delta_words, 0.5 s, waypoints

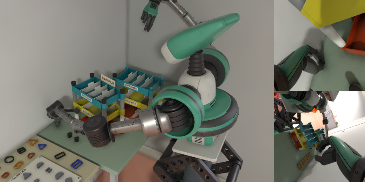R 76 545 1512, -32 95 -2, -11 -6 -99, 16, tips 15 31 124, 24 63 126, 6 62 126, -10 41 66, -22 39 60. L -386 960 1184, -18 98 9, 18 12 -98, 14, tips 15 -30 124, 24 -59 125, 7 -60 126, -9 -40 64, -21 -39 58. Base. Camera 978, 2 53 84, 100 -3 0

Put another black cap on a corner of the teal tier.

R right 0 open 1t500500500i500500500m500500500r500500500l500500500 L left 1 up 70 close 14t501490497i499505498m500505498r499500495l500499496 B500500500
